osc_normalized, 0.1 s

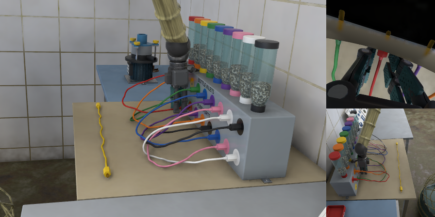R 854 -57 50, 8 0 -100, -9 -100 0, 25. Base. Camera 327 -1335 503, 32 89 -32, 94 -33 5

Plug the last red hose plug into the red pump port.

[0.000, 0.000, 0.000, 0.000, 0.000, 0.000, 0.54, 0.000, 0.000, 0.000]
